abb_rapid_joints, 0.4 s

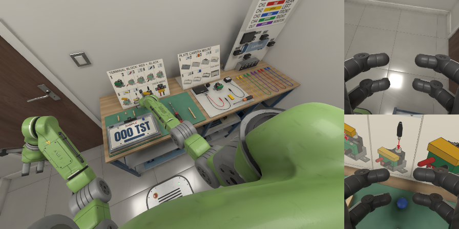R joints -12 11 51 21 15 -39 93, 753 -42 64, 74 21 -64, 27 -96 0, 27, tips 18 -21 131, 18 22 131, -18 22 131, -18 -22 130. L joints 18 -9 58 74 4 -135 -160, 435 499 216, -10 70 -71, 99 15 0, 30, tips 18 23 130, 18 -23 131, -18 -23 130, -18 23 130. Torso joints 784. Base. Camera 100 -27 760, 52 -22 -82, -39 -92 0
T_ROB_R: MoveAbsJ [-12.0,11.1,50.9,21.4,15.3,-38.7,93.3], vmax, fine, tool0;
T_ROB_R: g_MoveTo 26.9;
T_ROB_R: Set_thumb [18.5,-21.3,130.7];
T_ROB_R: Set_index [18.4,21.7,130.6];
T_ROB_R: Set_middle [-18.4,21.6,130.7];
T_ROB_R: Set_ring [-18.4,-21.8,130.5];
T_ROB_L: MoveAbsJ [18.4,-9.5,58.0,74.3,3.9,-134.8,-159.9], vmax, fine, tool0;
T_ROB_L: g_MoveTo 29.7;
T_ROB_L: Set_thumb [18.4,22.9,130.3];
T_ROB_L: Set_index [18.4,-22.8,130.7];
T_ROB_L: Set_middle [-18.4,-22.7,130.4];
T_ROB_L: Set_ring [-18.4,22.7,130.5];
Set_torso [784.5];
Set_base [0.0,0.0,0.0];

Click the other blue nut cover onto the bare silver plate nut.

T_ROB_R: MoveAbsJ [-12.0,12.6,46.9,20.6,14.7,-35.0,91.7], vmax, fine, tool0;
T_ROB_R: g_MoveTo 27.0;
T_ROB_R: Set_thumb [18.5,-22.0,130.7];
T_ROB_R: Set_index [18.4,21.8,130.5];
T_ROB_R: Set_middle [-18.4,21.9,130.5];
T_ROB_R: Set_ring [-18.4,-21.9,130.4];
T_ROB_L: MoveAbsJ [18.4,-9.4,58.0,74.2,3.9,-134.8,-159.9], vmax, fine, tool0;
T_ROB_L: g_MoveTo 29.9;
T_ROB_L: Set_index [18.4,-23.1,130.0];
T_ROB_L: Set_middle [-18.4,-22.8,130.3];
T_ROB_L: Set_ring [-18.4,22.6,130.4];
